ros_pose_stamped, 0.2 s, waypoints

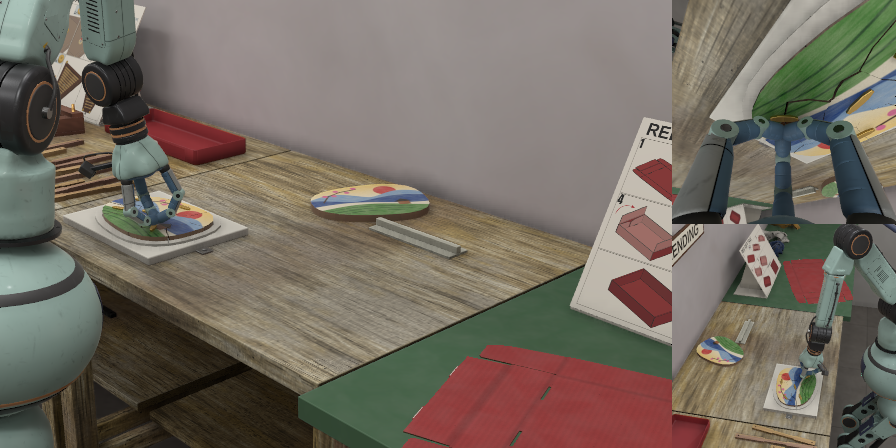R 289 163 39, 18 -16 -97, 95 30 12, 0, tips 0 -7 132, 5 3 132, -7 2 133. Base. Camera -548 -1307 660, 60 72 -35, 77 -64 1
pose: {position: {x: 0.2889, y: 0.1627, z: 0.0391}, orientation: {x: 0.591, y: 0.797, z: -0.012, w: 0.121}}
gripper: {position: 0.0000}
thumb: {thumb_x: 0.0000, thumb_y: -0.0074, thumb_z: 0.1324}
index: {index_x: 0.0046, index_y: 0.0031, index_z: 0.1323}
middle: {middle_x: -0.0068, middle_y: 0.0024, middle_z: 0.1331}
base: {forward: 0.0000, left: 0.0000, turn_left: 0.000}

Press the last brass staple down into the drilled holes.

pose: {position: {x: 0.2887, y: 0.1627, z: 0.0410}, orientation: {x: 0.586, y: 0.801, z: -0.014, w: 0.120}}
gripper: {position: 0.0009}
thumb: {thumb_x: 0.0000, thumb_y: -0.0019, thumb_z: 0.1287}
index: {index_x: -0.0050, index_y: -0.0028, index_z: 0.1253}
middle: {middle_x: 0.0046, middle_y: -0.0022, middle_z: 0.1250}
base: {forward: 0.0000, left: 0.0001, turn_left: 0.000}
